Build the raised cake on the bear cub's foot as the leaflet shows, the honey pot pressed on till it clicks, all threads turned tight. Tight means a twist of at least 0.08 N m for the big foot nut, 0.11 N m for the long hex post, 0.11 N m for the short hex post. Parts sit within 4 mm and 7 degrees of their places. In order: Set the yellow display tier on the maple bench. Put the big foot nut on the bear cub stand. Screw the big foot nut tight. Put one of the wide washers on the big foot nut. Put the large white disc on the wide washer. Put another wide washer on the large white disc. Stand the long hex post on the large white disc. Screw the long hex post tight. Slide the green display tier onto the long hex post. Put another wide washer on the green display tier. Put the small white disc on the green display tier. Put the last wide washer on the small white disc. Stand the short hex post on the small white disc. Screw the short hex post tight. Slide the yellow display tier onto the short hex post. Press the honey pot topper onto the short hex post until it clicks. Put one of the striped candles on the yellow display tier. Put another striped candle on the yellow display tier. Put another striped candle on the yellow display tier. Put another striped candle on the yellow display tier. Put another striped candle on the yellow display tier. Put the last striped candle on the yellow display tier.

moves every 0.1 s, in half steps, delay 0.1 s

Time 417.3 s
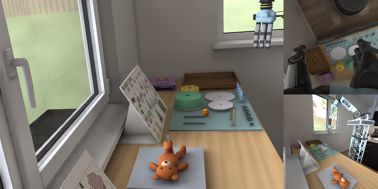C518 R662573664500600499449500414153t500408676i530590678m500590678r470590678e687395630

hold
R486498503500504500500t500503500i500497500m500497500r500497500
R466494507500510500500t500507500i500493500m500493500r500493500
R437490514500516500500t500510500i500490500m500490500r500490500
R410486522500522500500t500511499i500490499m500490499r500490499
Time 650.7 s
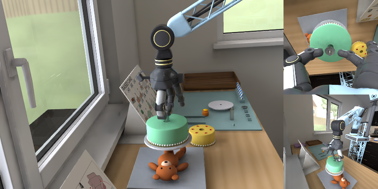C518 R512602503500600499535501594042t500466658i530617663m500531660r470616664e618486500

Ri500505496r500506495
Rr500504497
hold
Ri500501499
hold
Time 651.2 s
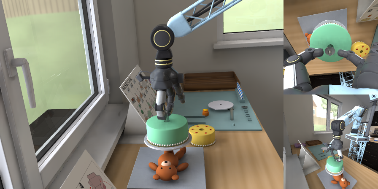C518 R512601503500600499535501594041t500467658i530624658m500530660r470625657e618486500

hold
R501478502
R505460507
R520452531500502500500e521464505
R539462558500504500500
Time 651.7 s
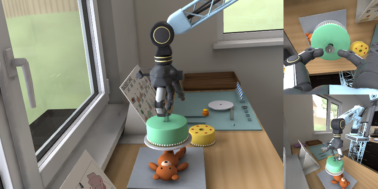C518 R512596504500600499535501594040t500467658i530623658m500530660r470625657e620481500

R551480577500504500500
R557498587502504499500
R559516591501506497500
R557522592501506497500
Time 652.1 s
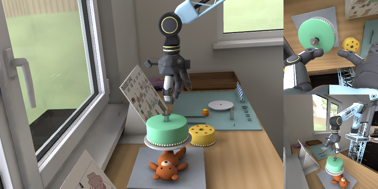C518 R523593520499600499538501592040t500467658i530623658m500530660r470625657e626471506

R556526590502506499500
R558528589502504499500
R557530587502504499500
R558530589502506499500
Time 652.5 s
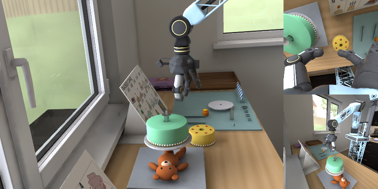C518 R534599538500600500542500591040t500467658i530623658m500530660r470625657e628466513

R558528589502506499500
R558528589501506497500
R558530589501504497500e500494532
R556530590502504499500
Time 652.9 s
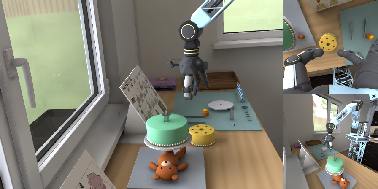C518 R546605557500600500545500589040t500467658i530623658m500530660r470625657e628463521

R558528589502506499500
R558528589502506499500
R558530589502506499500
R557530587502506499500
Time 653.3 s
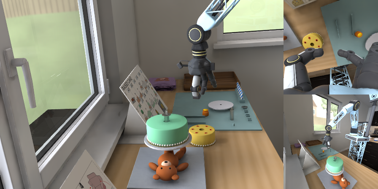C518 R558611576501600501548499587040t500467658i530623658m500530660r470625657e628462531

R558528589
R559528591502504499500
R559530591502506499500
R556530590502506499500
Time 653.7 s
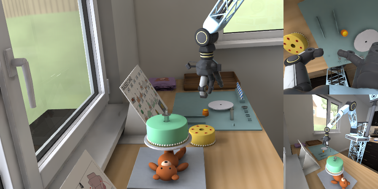C518 R570617594501600501551498586040t500467658i530623658m500530660r470625657e627463543

R558530589502506499500
R558528589502506499500
R557528587502506499500
R555530588502504499500
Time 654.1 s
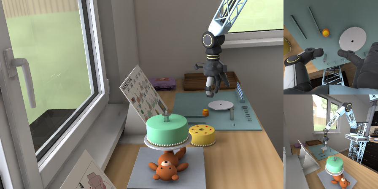C518 R581624612501600502555498584040t500467658i530623658m500530660r470625657e627465556

R557532587502504499500
R553534580502504499500
R536538555502504499500
R519540527
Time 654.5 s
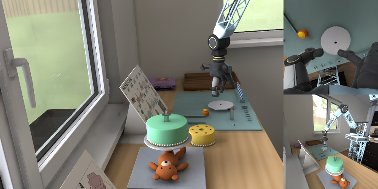C518 R592631630502600503557497582040t500467658i530623658m500530660r470625657e626469569

R506526510
hold
R500500500
hold
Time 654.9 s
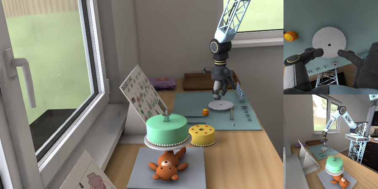C518 R594635632502600503558496582040t500467658i530623658m500530660r470625657e625471571

hold
hold
Rt500498503i500500499m500502502r500498501
Rt500487513i500493506m500515512r500491508
Rt500466520i500483512m500537519r500479514
